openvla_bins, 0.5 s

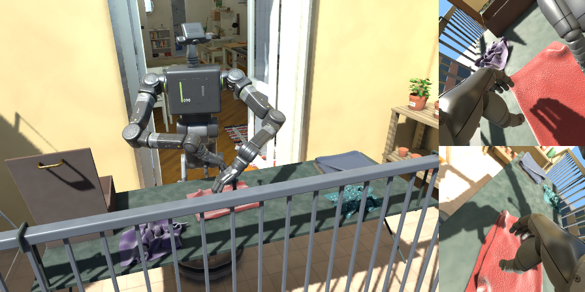R -21 140 1537, 4 91 42, 97 -14 21, 61, tips 15 9 124, 21 84 125, 4 85 125, -13 85 121, -27 88 109. L 26 209 1383, 4 91 42, 97 -13 20, 61, tips 15 -8 125, 21 -85 125, 4 -85 125, -12 -85 121, -28 -88 109. Base. Camera 1623, -4 -91 -42

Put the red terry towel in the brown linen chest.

129 137 132 128 126 127 162 128 128 128 128 128 128 128 128 128 128 128 128 128 128 128 129 136 133 128 126 127 164 128 128 128 128 128 128 128 128 128 128 128 128 128 128 128 128 128 128
